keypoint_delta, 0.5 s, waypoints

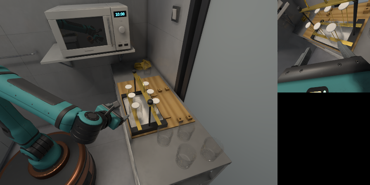R -110 461 431, 30 53 80, 80 31 -51, 88. Base. Camera 1420, -2 63 78, 100 3 0

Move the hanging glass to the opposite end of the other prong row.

R560429598500616414458577343
